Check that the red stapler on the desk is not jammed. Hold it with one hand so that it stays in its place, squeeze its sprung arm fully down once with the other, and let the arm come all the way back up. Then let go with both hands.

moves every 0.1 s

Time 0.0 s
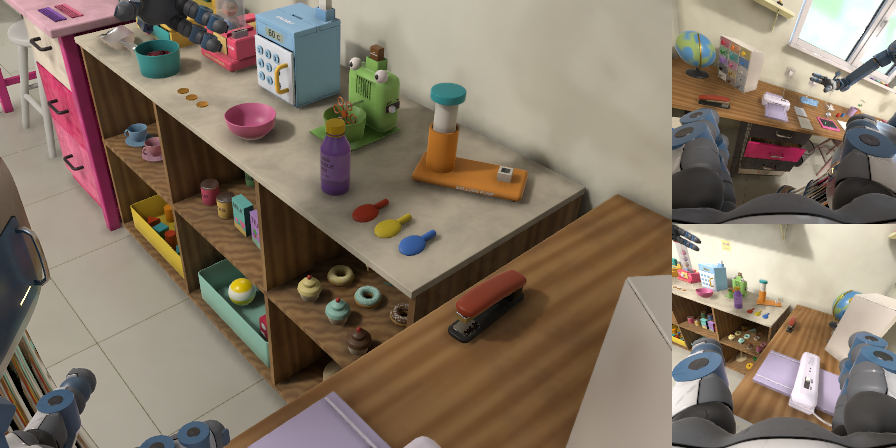C537 R464598325557514581582486445115t500428616i515570617m485570617e399521288 L443581485549508413422459453115t500572616i515429617m485429617e382511511

Li500501500m500501500
R502500503t500505500i500494500m500494500 L503500499t500495500i500506500m500506500
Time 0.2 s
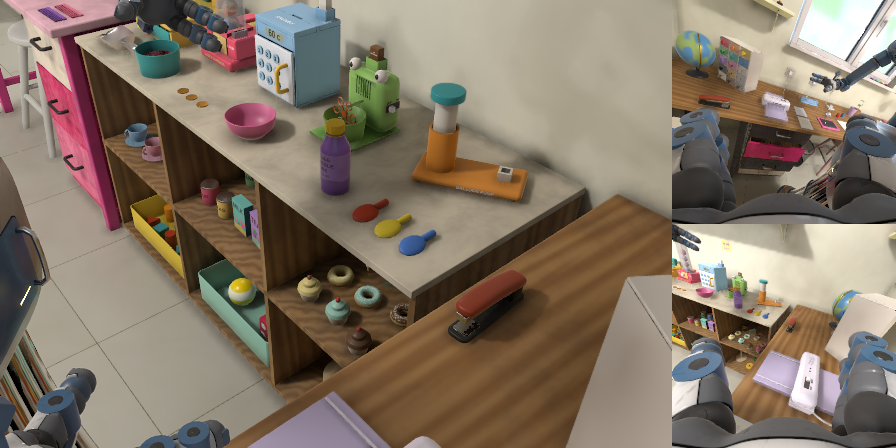C537 R464598325557514581582486445115t500428616i515570617m485570617e399521288 L443581485549508413422459453115t500572616i515430617m485430617e382511511

R506500507499501500500t500511500i500488500m500488500 L507500497500499500500t500488500i500512500m500512500
R513499515498502501500t500511500i500489500m500489500 L516501493501498500500t500488500i500511500m500511500
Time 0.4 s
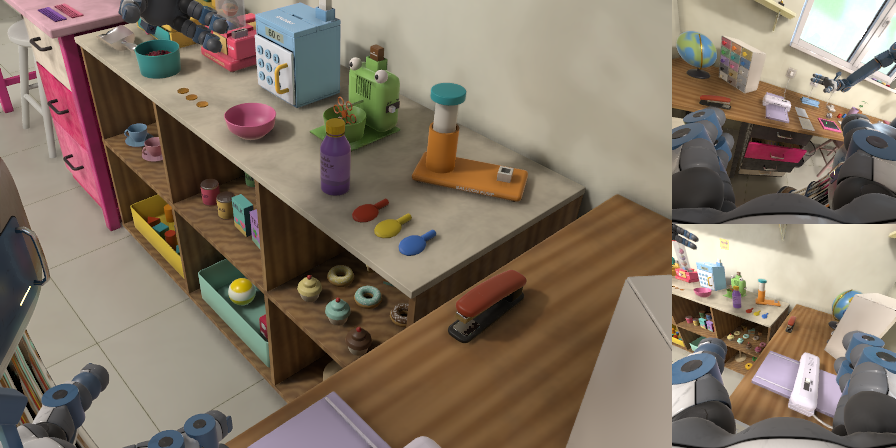C537 R465598326557514581582486445110t500433617i515565618m485565618e399521288 L444581485549508413422459452110t500567617i515435618m485435618e382511511

R521499524497502501500t500510499i500490499m500490499 L525502489502497500500t500489499i500511499m500511499
R529500532496502501500t500510499i500490499m500490499 L534503485502497501500t500490499i500511499m500511499
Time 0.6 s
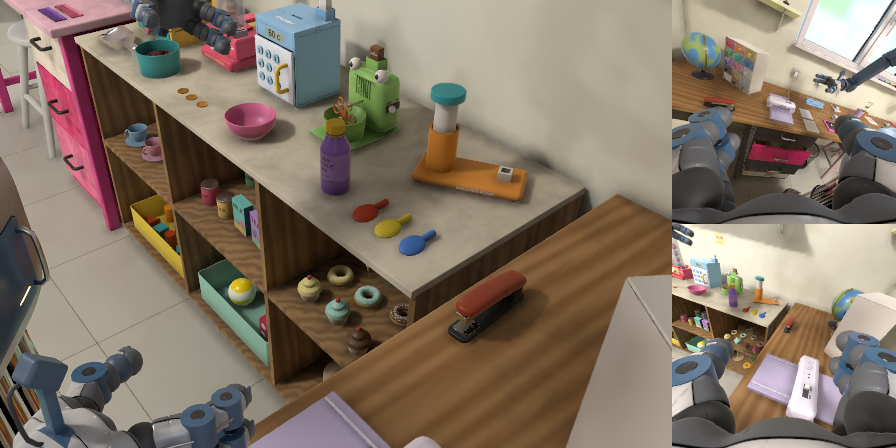C537 R471597333558517579581485443094t500441616i515557618m485557618e402520290 L451582481552509415424460449092t500559616i515443618m485443618e384512511

R534500537496503501500t500511500i500489500m500489500 L539504483502497501500t500489500i500511500m500511500
R536500540496503502500t500511500i500488500m500488500 L542504482503496501500t500488500i500512500m500512500
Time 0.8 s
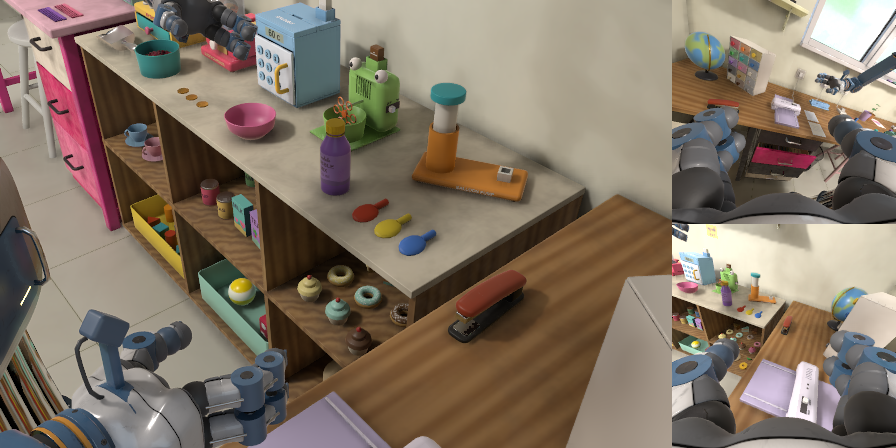C537 R479598342560520578580485442082t500447616i515551617m485551617e406520292 L461583477553511416425460447080t500553616i515450617m485450617e388513510

R535500541496503502500i500493500m500493500 L542504481503496501500t500488500i500512500m500512500
R535500540496503501500t500507500i500494500m500494500 L542504480502496500500t500488500i500512500m500512500
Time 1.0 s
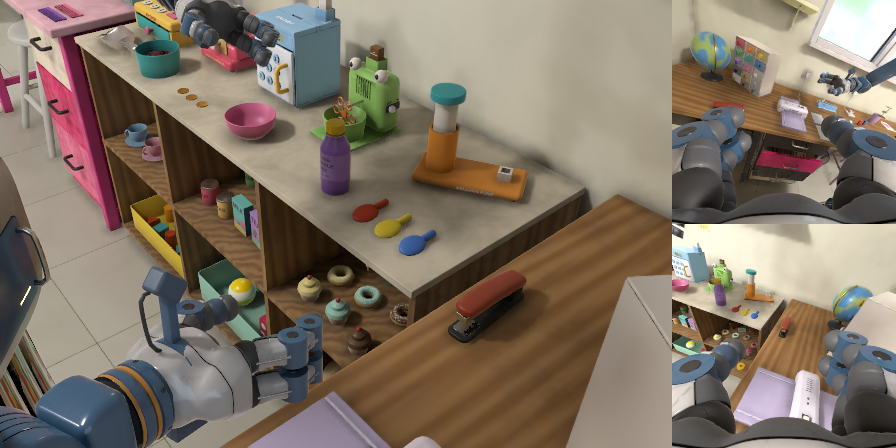C537 R487598351561523576579484441072t500452616i515546617m485546617e411521296 L470584473555513418427460445067t500546616i515456617m485456617e393515509

R536501540496504501500t500501500i500498500m500498500 L542504480502496500500t500488500i500512500m500512500
R536501541496504501500t500502500i500498500m500498500 L541505480503496501500t500488500i500512500m500512500
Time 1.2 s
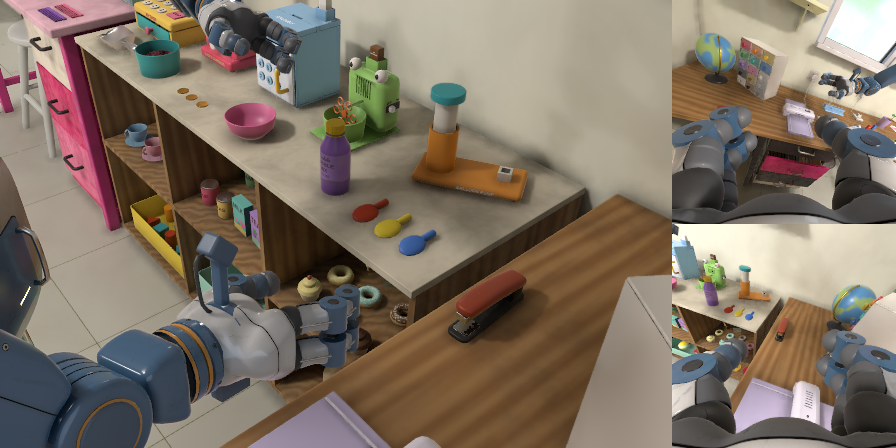C537 R495598360563525574578483440069t500453616i515545618m485545618e416523299 L479585468558514420428461442054t500539616i515462618m485462618e398517508

R536501540496503501500t500512498i500490499m500490499 L541505480503496501500t500488500i500512500m500512500
R536501539496503501500t500502500i500497500m500497500 L541505479502496500500t500487500i500512500m500512500
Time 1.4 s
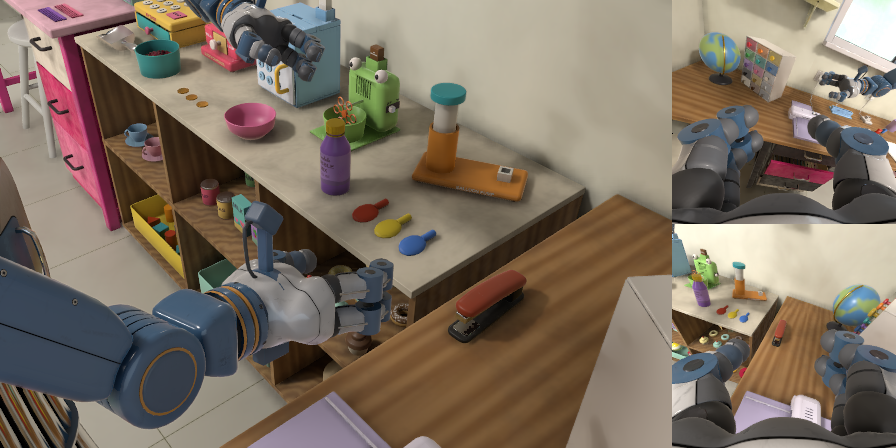C537 R503598368564528572577482439061t500458616i515541617m485541617e422525304 L488586464560516421430462439042t500533616i515469618m485469618e403519507

R536501540496503501500t500507499i500494499m500494499 L541506478502496500500t500487500i500512500m500512500
R536502540496504502500t500497500i500502500m500502500 L540506478503496501500t500493500i500506500m500506500
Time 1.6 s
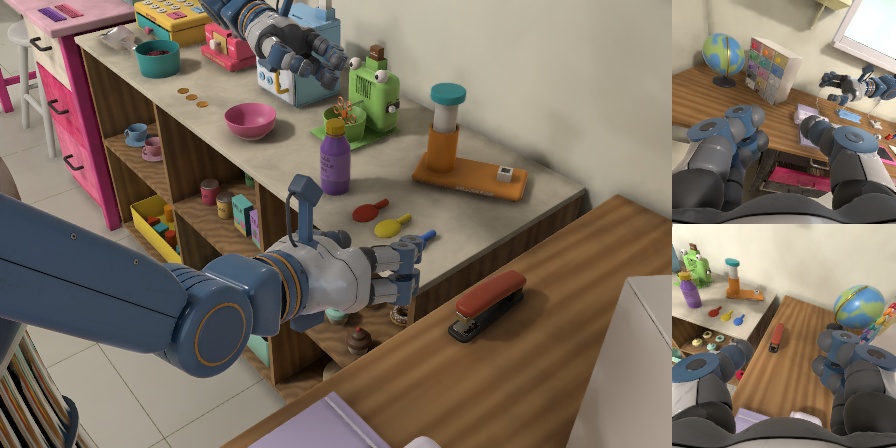C537 R511599377565531570576481438058t500459616i515540617m485540617e427527310 L497588458562517423432463437028t500526616i515475618m485475618e408522505

R536503540496504502500 L540506477503496501500t500492497i500507498m500507498
R535504540496503501500 L539507476502496500500t500497500i500503500m500503500
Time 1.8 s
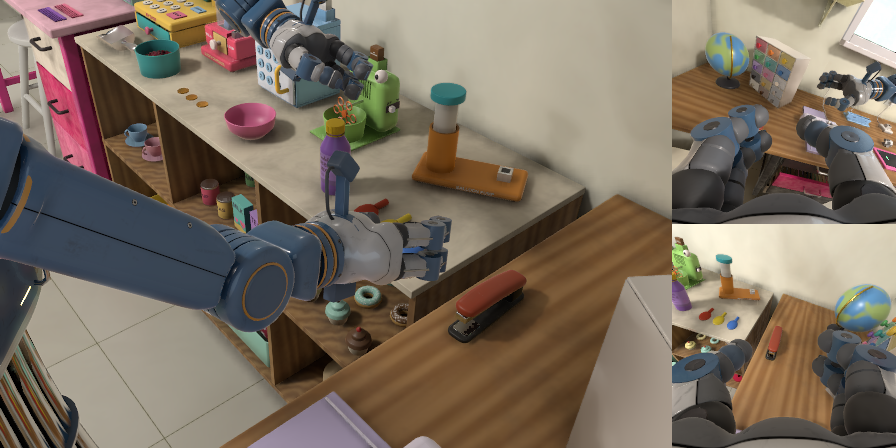C537 R519600386566534567575481436061t500457616i515541617m485541617e433529317 L506589453564519425434463435022t500522615i515477617m485477617e414525502

R536505540496503501500 L538508476502496500500t500496499i500503499m500503499
R535506538496503501500 L536508476503496501500t500489495i500509496m500509496
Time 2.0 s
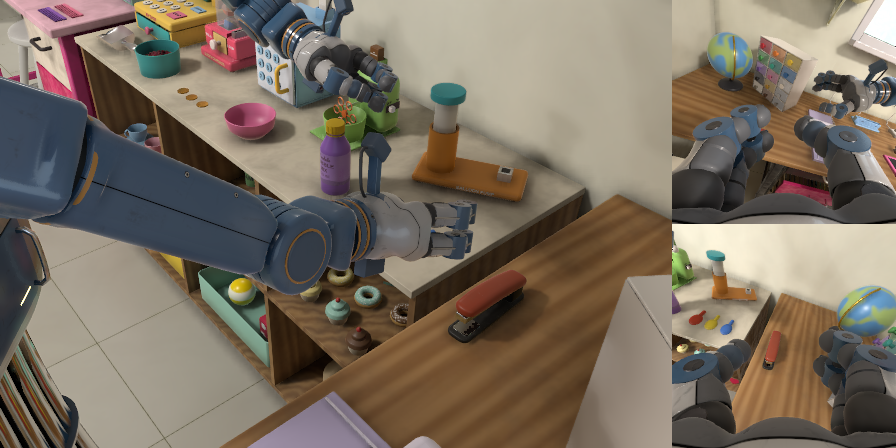C537 R527601395567536565574480436063t500456616i515542617m485542617e438533325 L514591448565520427436464432019t500521615i515479617m485479617e419529499

R532507534496504501500 L533507476503496501500t500499500i500502500m500502500
R526508528496504501500 L527507479502496500500t500496499i500503499m500503499
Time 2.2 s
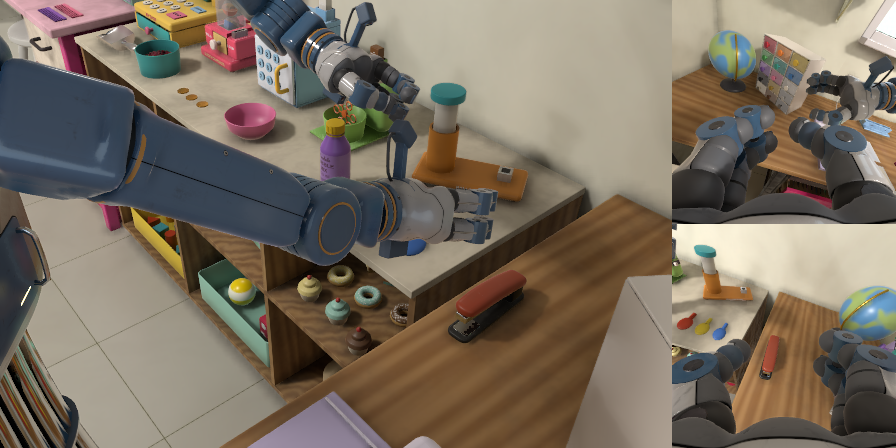C537 R533603402568539562572479434063t500456616i515542617m485542617e441537333 L521593442567522429438465430012t500517614i515482616m485482616e424532495

R521509522496503501500 L520506483502496500500t500492495i500508496m500508496
R514509514497503500500 L513505488502497500500t500501500i500500501m500500501
